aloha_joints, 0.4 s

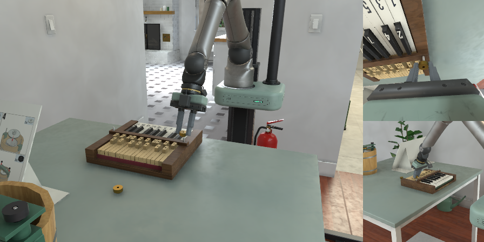R joints 5 39 -1 101 2 16 -1, 663 -54 102, 42 -3 -91, 9 100 0, 25. Torso joints 492. Base. Camera 1494 266 464, -87 -34 -34, -37 93 0
[0.080, 0.681, -0.009, 1.754, 0.030, 0.272, -0.026, 0.23, 0.492, 0.000, 0.000, 0.000]

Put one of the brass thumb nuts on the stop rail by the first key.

[0.077, 0.684, -0.011, 1.756, 0.030, 0.267, -0.024, 0.12, 0.492, 0.000, 0.000, 0.000]
